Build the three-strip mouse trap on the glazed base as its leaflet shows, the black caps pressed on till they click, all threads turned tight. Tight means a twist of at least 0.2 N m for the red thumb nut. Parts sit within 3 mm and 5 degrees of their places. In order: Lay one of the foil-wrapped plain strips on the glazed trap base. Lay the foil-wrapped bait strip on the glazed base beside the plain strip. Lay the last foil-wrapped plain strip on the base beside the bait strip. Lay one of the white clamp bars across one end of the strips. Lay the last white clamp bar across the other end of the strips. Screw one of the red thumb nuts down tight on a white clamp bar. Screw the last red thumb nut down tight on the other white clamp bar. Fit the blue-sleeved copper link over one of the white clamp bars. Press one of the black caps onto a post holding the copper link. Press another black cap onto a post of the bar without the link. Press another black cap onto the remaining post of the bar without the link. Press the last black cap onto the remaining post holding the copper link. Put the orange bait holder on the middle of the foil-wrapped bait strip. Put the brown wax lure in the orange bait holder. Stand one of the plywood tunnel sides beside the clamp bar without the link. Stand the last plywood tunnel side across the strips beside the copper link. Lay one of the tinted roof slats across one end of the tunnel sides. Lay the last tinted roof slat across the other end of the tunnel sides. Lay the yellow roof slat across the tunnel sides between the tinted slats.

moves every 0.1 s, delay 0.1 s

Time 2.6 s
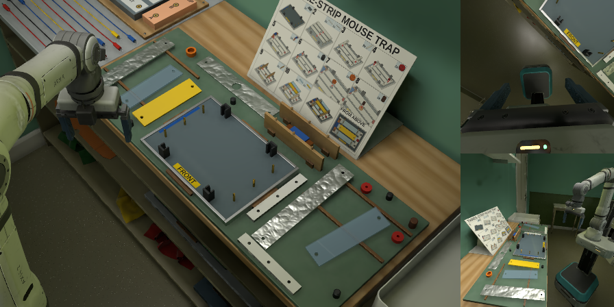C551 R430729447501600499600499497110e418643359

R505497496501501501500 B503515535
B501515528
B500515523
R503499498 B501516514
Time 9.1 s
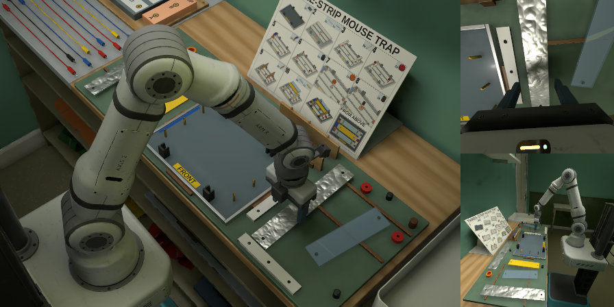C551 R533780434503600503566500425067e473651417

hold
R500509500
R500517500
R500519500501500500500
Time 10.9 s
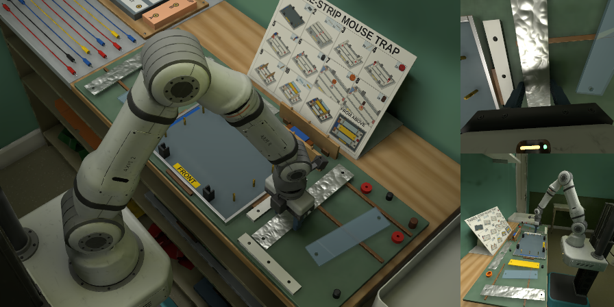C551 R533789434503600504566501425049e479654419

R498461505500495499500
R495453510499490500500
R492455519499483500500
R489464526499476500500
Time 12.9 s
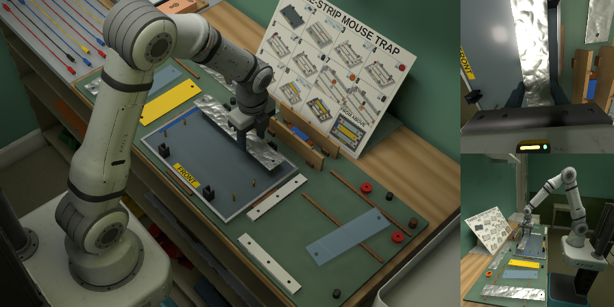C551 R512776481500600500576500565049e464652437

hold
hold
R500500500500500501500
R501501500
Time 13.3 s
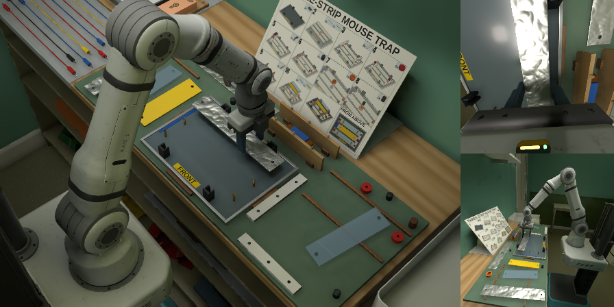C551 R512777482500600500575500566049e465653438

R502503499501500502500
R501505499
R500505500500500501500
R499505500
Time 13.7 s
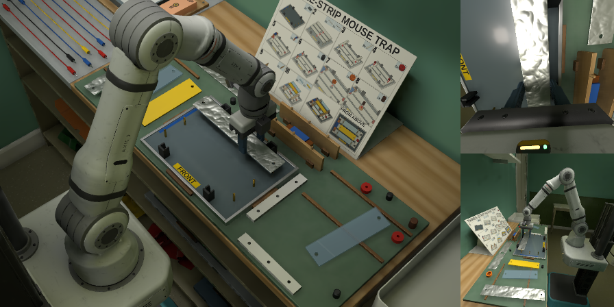C551 R513779481498600501575501566049e466653438

R500505500
R500505500
R500505500
R500505500
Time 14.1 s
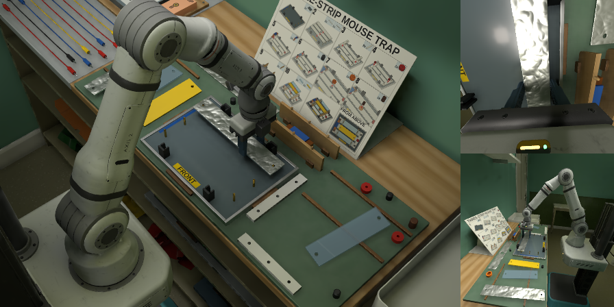C551 R513781482498600500575502566049e467654439

R500505499
R500505500
R500505500
R500505500
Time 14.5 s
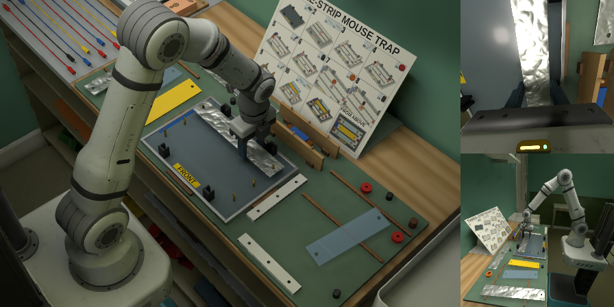C551 R513783481498600500575502566049e469655440

R499505500
R499505500
R500505500
hold
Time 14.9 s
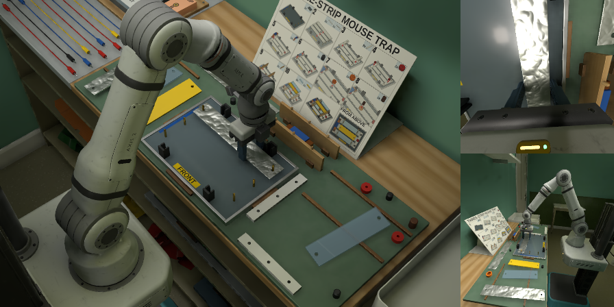C551 R513785482498600500575502566049e470656441

hold
hold
R500500500500500500510
R500500500500500500504
hold
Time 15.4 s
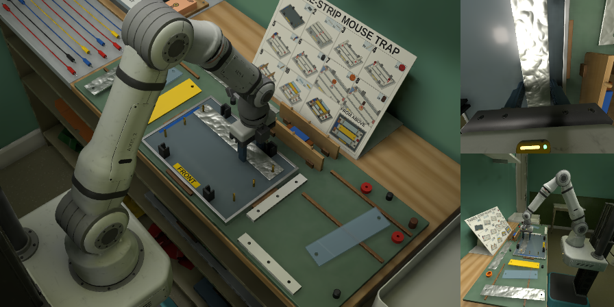C551 R513786481498600500575502566049e470656442

hold
hold
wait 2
R500490502
R500480506500500500509
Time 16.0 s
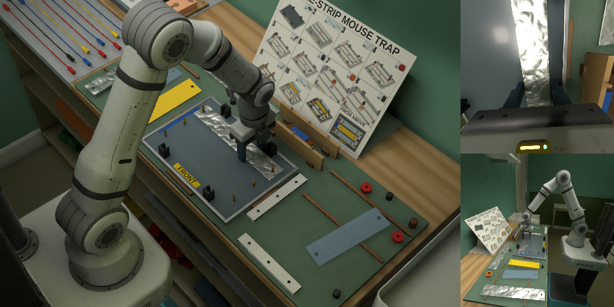C551 R513786482498600500575502566053e470656442

R500472518
R500472532
R501479545
R500488550500500499500
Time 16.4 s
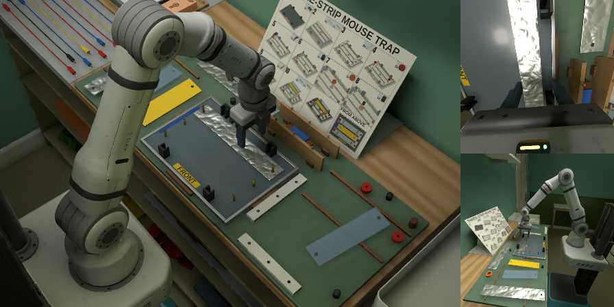C551 R513776489498600500575501566062e466655441

R499495553
R499498553
R500502553
R500506552500500500500
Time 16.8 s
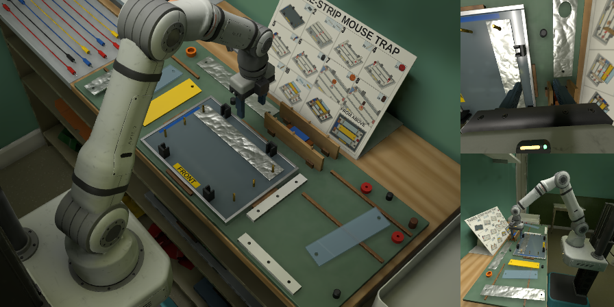C551 R513773510499600500575501566062e467660452

R499512547
R499517540
R500518526
R501516513501500499500
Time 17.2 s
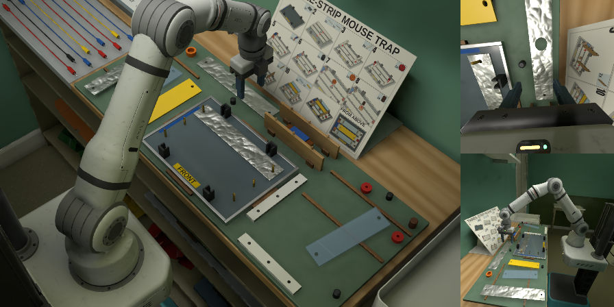C551 R514777530499600499575501566062e470670465

R500510504
hold
hold
hold
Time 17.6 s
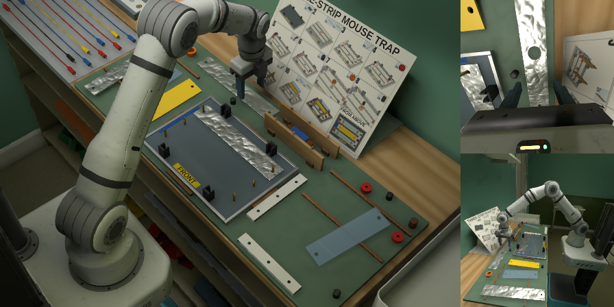C551 R514782534500600500575500566062e471674468

R500509499
R500517499
R500519499
R500514500
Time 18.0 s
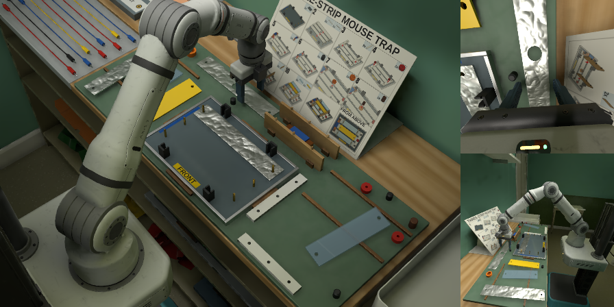C551 R514787533500600500575500566062e472675469

R500508500500500500500
hold
hold
R500500500500500500476
hold
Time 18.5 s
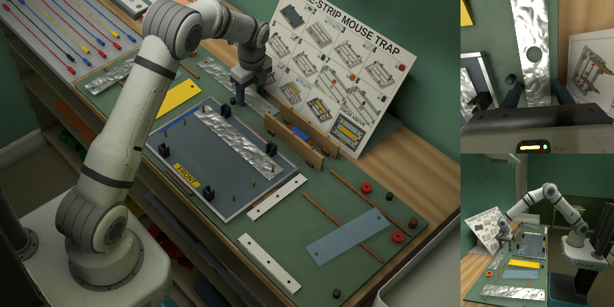C551 R514789533500600500575501566062e473677471

hold
hold
hold
hold
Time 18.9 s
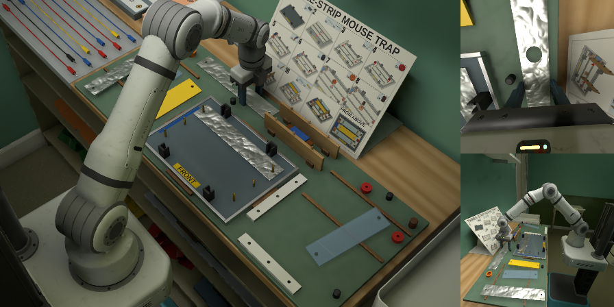C551 R514789533500600500575501566049e473677471

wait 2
R500490500
R500478499
R499463495
R498455489
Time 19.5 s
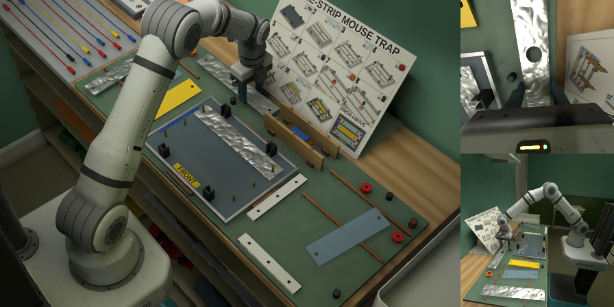C551 R514785533500600499575501566049e472675469

R496456478
R494463467
R493475457
R492487451
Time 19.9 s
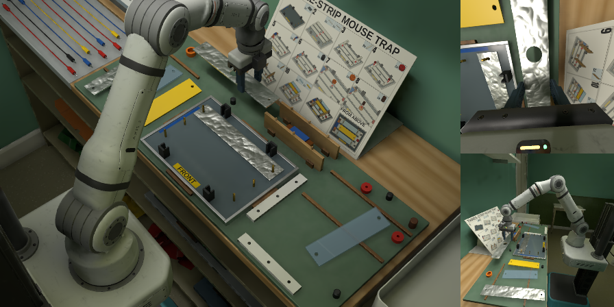C551 R512768525500600500575500566049e467664458

R491499448
R491507448
R491511449
R491513449
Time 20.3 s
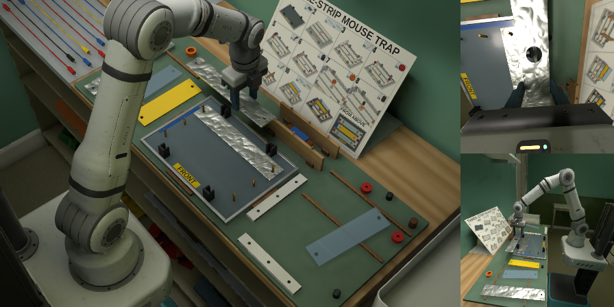C551 R508767504500600500575500566049e462654445

R491514449
R491514450
R492512454
R493511460
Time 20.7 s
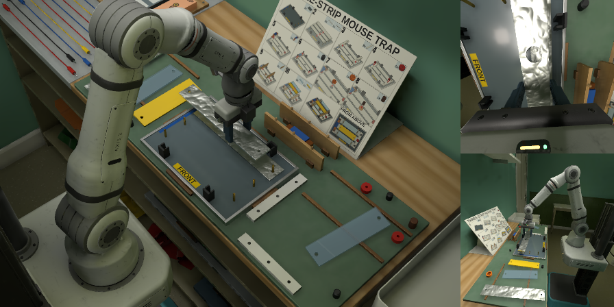C551 R504773483500600500575500566049e458650435

R495509473
R497507485
R499504494
hold
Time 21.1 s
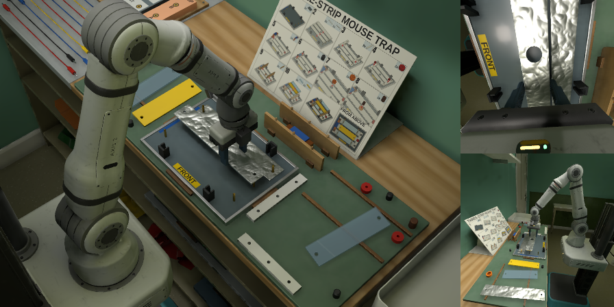C551 R501777471500600500575500566049e457648430

R500500500
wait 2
R500501500
R500503500
R499504500
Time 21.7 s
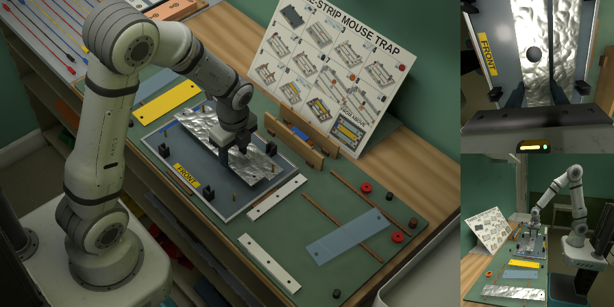C551 R501777470500600500575501566049e458648430

R499505500
R500505500
R500505500
R500505500
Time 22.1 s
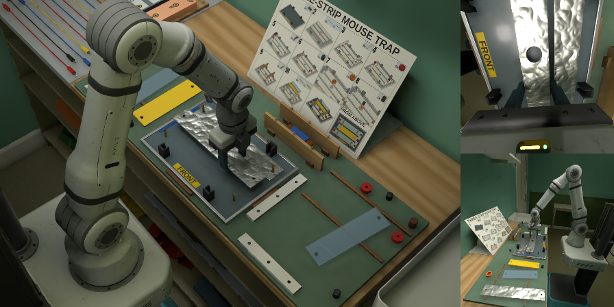C551 R501780470500600499575501566049e459649431

R500506500
R500506500
R500505500
R500505500
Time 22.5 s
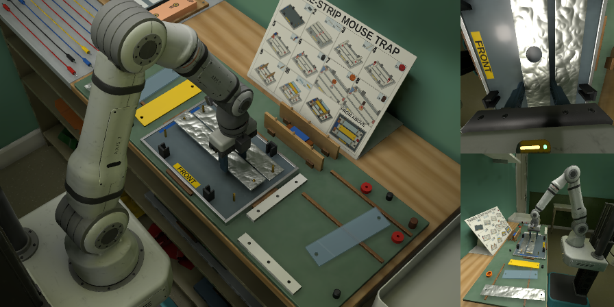C551 R501782470499600499575501566049e460650433

R500505500
R500506500
R500506500
R500506500
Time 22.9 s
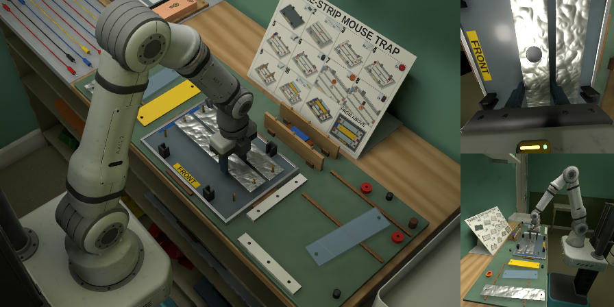C551 R501784470500600500575501566049e462650434

R500505500
hold
hold
hold
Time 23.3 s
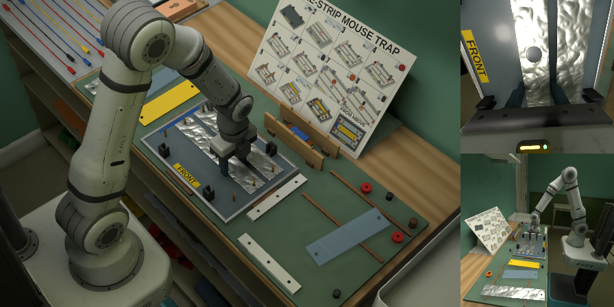C551 R501786470500600500575501566049e463651435

R499500500500500500510
R500500500500500500504
hold
hold
hold
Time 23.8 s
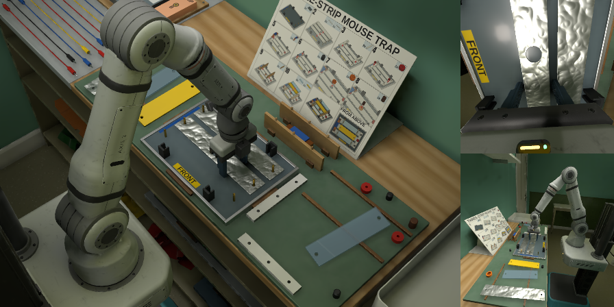C551 R501787470500600500575501566058e463651435

hold
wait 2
R498490502500501500500
R494480506500503500515
R482476517500508500500
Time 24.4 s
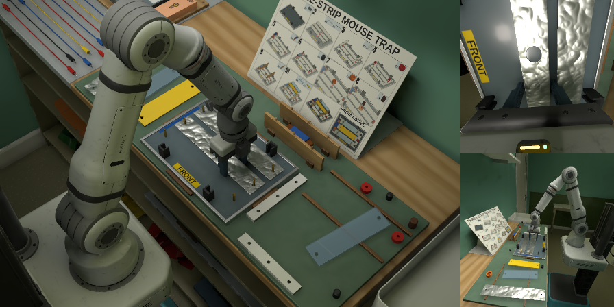C551 R501785471499600499576501565053e462651435

R471479529500514500500
R463487537500519500500
R460493539500520500500
R460498540500520501500
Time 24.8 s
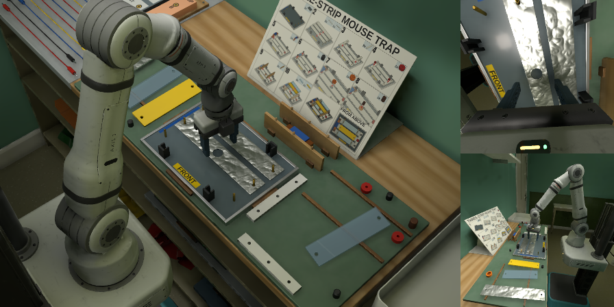C551 R491777481500600499586500551068e453648434

R460500540501520501500
R459501540501521501500
R459501540501521500500
R459501540500521500500
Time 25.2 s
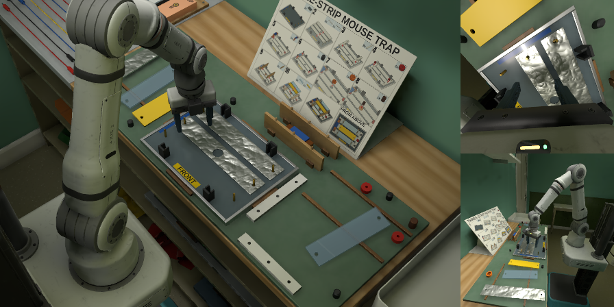C551 R475776498500600500597500524068e448649442

R459501540500520501500
R459501540501520501500
R459501540501521501500
R459501540500521501500
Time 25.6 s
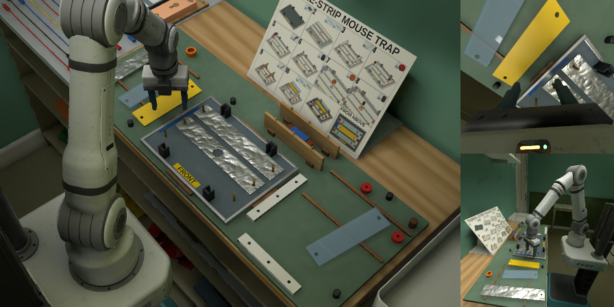C551 R458776515500600499600500494068e442653451

R459501540500520501500
R459501540500520500500
R459501539501520500500
R460501540501520501500
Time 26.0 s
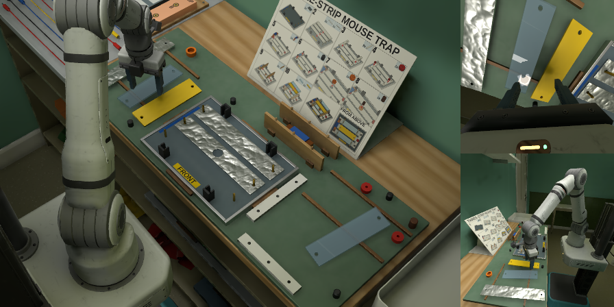C551 R442777532500600499594499465068e436659462

R460501539501520501500
R462503538500520500500
R465504534500518500500
R474507525501513501500
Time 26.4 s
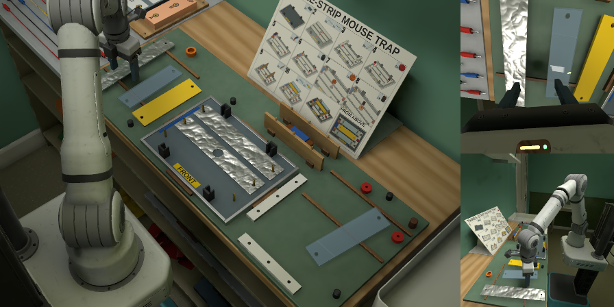C551 R425777548501600499580499440068e428667472

R484508516501508501500
R493506507
R498502502500501500500
hold
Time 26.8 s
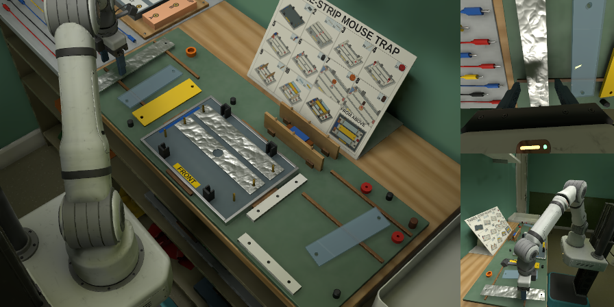C551 R418780556500600499571499429068e425673478

hold
R501509499
R501517498
R501514498
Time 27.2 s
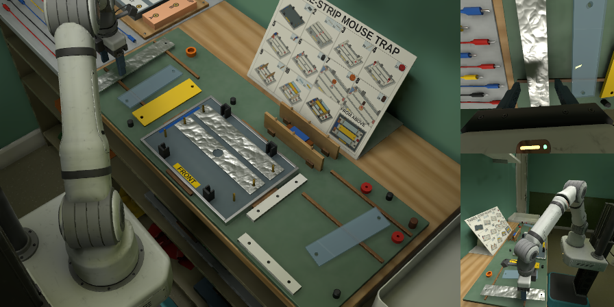C551 R418781556500600499571500429068e425673479

hold
hold
R500500500
hold
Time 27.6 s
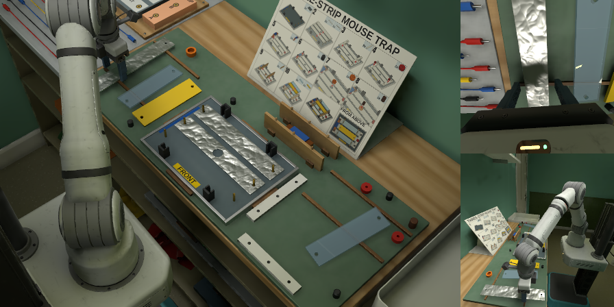C551 R418785556500600499571500429068e425674480

R500501501501501500500
R500502501
R500503500
R500505500
R500506500
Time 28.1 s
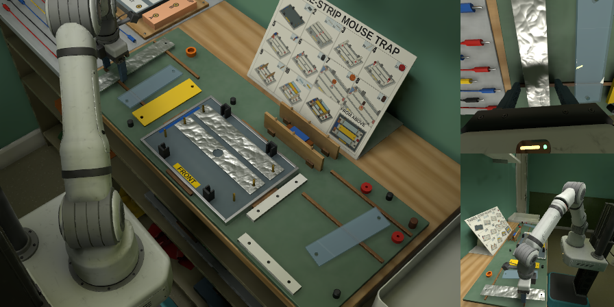C551 R418785556500600500570500429068e424674480

R500505500
R500503499
hold
R500501499500500500470
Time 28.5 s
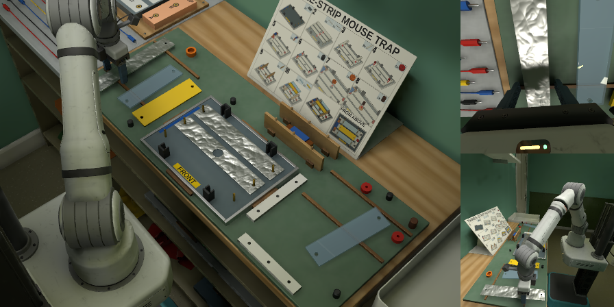C551 R418787556500600500570500429068e424675481

hold
hold
hold
hold
hold
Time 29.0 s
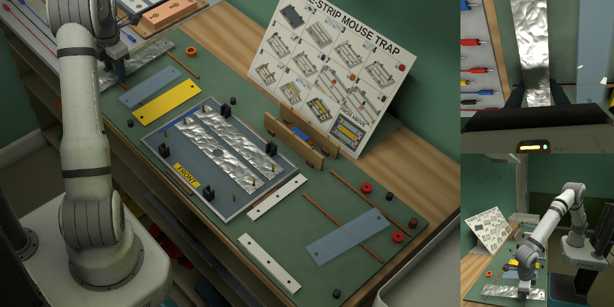C551 R418787556500600500570500429049e424675481

hold
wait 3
R500490499
R503479495500503500500
R512471484500511500500
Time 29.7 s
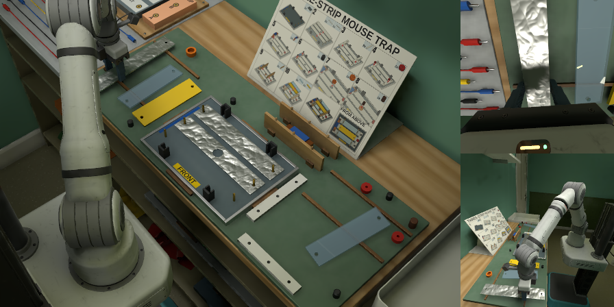C551 R418785556500600500570500429049e424675480

R521471471500519500500
R528477462500524500500
R532486458500527500500
R533493456500528500500
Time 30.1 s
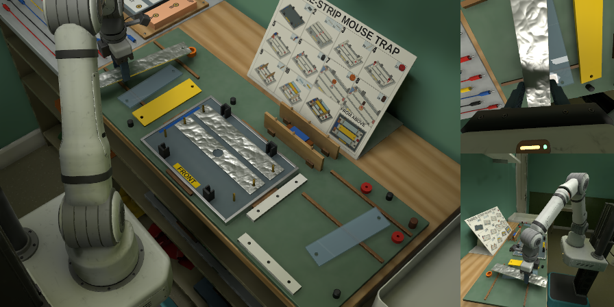C551 R427775543500600501547501412049e428664469

R533497456499528500500
R533498456499528500500
R533499456499528500500
R533499456500528500500
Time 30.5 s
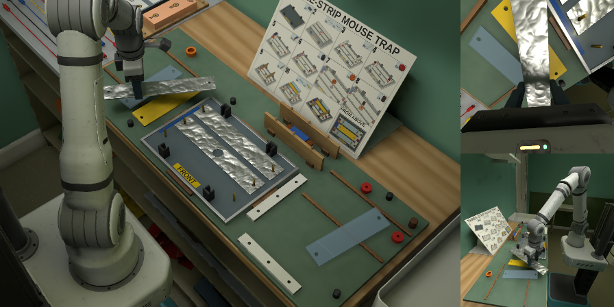C551 R440774524500600500508500400049e434655456

R533499456500528499500
R533499456499528499500
R533499456499528500500
R533499456500528500500
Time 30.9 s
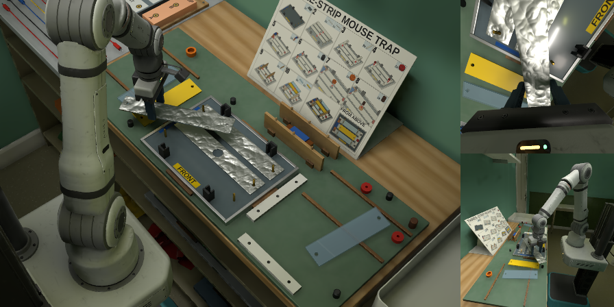C551 R454774505500600500467500405049e439649444

R533499456500528499500
R532501458499527499500
R528504463499524500500
R520508474499516500500
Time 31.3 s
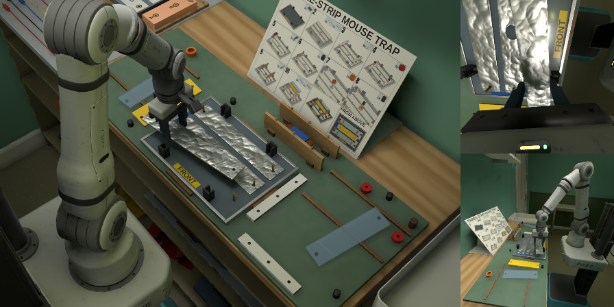C551 R466774487500600500433500426049e442646432

R511510486499509499500
R504508495
hold
hold
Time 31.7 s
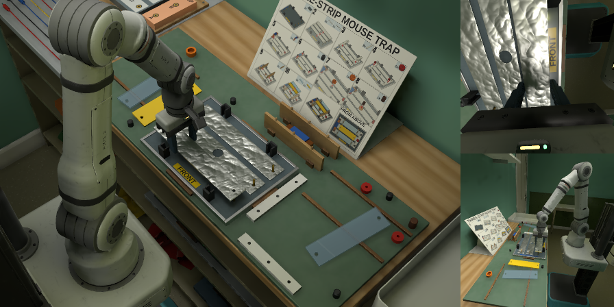C551 R470777482500600499425500434049e444646431

hold
R500500500
R499501500
R499503499
R499505499
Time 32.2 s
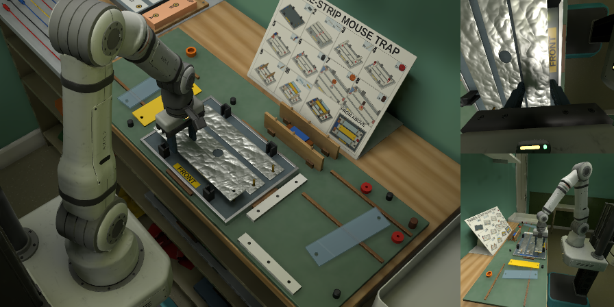C551 R470778482500600499425500434049e444646432

R500505500
R500505500
R500505500
R500506500
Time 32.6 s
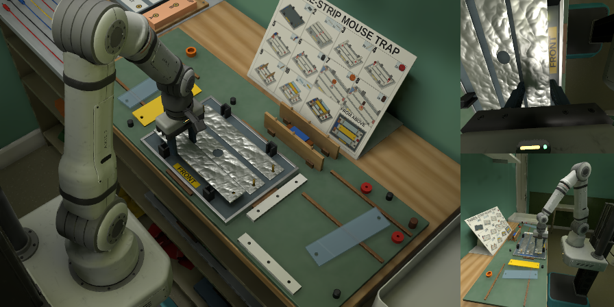C551 R470780481500600499425500434049e445646433

R500506500
R500505500
R500505500
R500505500
